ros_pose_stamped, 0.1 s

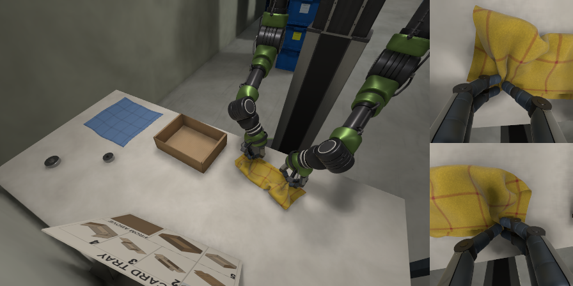R 465 -85 26, -4 0 -100, -7 -100 0, 0, tips 0 -7 145, 12 6 147, -12 5 147. L 495 90 28, -3 1 -100, -14 -99 0, 1, tips 0 9 144, 12 -9 145, -12 -9 146. Base. Camera 968 72 693, -54 -37 -76, -55 83 -2
right_pose: {position: {x: 0.4651, y: -0.0845, z: 0.0264}, orientation: {x: -0.999, y: 0.033, z: 0.019, w: 0.001}}
right_gripper: {position: 0.0000}
right_thumb: {thumb_x: 0.0000, thumb_y: -0.0073, thumb_z: 0.1454}
right_index: {index_x: 0.0115, index_y: 0.0057, index_z: 0.1469}
right_middle: {middle_x: -0.0115, middle_y: 0.0048, middle_z: 0.1465}
left_pose: {position: {x: 0.4947, y: 0.0904, z: 0.0275}, orientation: {x: -0.997, y: 0.068, z: 0.018, w: 0.003}}
left_gripper: {position: 0.0006}
left_thumb: {thumb_x: 0.0000, thumb_y: 0.0090, thumb_z: 0.1440}
left_index: {index_x: 0.0115, index_y: -0.0086, index_z: 0.1453}
left_middle: {middle_x: -0.0115, middle_y: -0.0088, middle_z: 0.1457}
base: {forward: 0.0000, left: 0.0000, turn_left: 0.000}

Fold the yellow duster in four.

right_pose: {position: {x: 0.4640, y: -0.0899, z: 0.0263}, orientation: {x: -0.999, y: 0.033, z: 0.020, w: 0.000}}
right_gripper: {position: 0.0079}
right_thumb: {thumb_x: 0.0000, thumb_y: -0.0148, thumb_z: 0.1454}
right_index: {index_x: 0.0115, index_y: 0.0141, index_z: 0.1469}
right_middle: {middle_x: -0.0115, middle_y: 0.0138, middle_z: 0.1465}
left_pose: {position: {x: 0.4946, y: 0.0956, z: 0.0268}, orientation: {x: -0.997, y: 0.068, z: 0.018, w: 0.004}}
left_gripper: {position: 0.0184}
left_thumb: {thumb_x: 0.0000, thumb_y: 0.0207, thumb_z: 0.1457}
left_index: {index_x: 0.0115, index_y: -0.0181, index_z: 0.1468}
left_middle: {middle_x: -0.0115, middle_y: -0.0183, middle_z: 0.1467}
